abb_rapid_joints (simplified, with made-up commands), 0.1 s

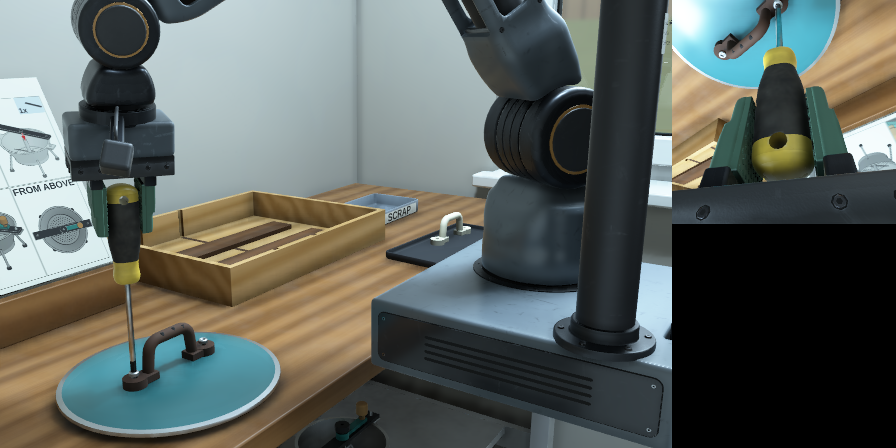R joints -55 25 97 -11 56 -91, 362 372 202, 16 -6 -99, 47 88 2, 32. Torso joints 519. Base. Camera -207 797 368, 56 -79 -25, -81 -58 -1
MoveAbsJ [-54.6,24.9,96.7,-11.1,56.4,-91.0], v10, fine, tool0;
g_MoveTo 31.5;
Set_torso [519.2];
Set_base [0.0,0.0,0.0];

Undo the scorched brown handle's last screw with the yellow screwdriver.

MoveAbsJ [-54.4,23.9,98.8,-11.1,52.6,-107.3], v100, fine, tool0;
g_MoveTo 21.7;
